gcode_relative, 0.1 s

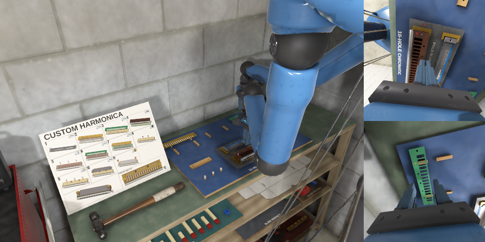R 640 -204 61, 0 0 -100, -100 1 0, 46. L 386 20 86, 0 1 -100, 100 0 0, 3. Base. Camera -287 726 757, 74 -43 -51, -53 -85 -5

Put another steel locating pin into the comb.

T2 G91 G1 X-2.4 Y-6.9 Z-0.9 A0.0 B0.0 C0.0 S4.2
